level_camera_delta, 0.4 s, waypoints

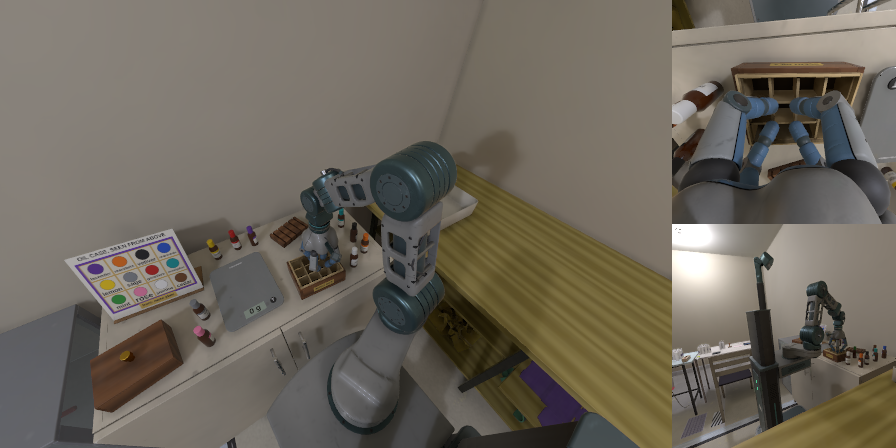R -51 638 461, -3 100 -1, -95 -2 30, 29, tips 0 -24 157, 24 0 157, 0 24 157, -24 0 157. Base. Camera 710, 0 71 70, 100 0 0

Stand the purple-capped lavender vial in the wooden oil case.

R470473515500500501504t500498500i502500500m500502500r498500501 B500500500
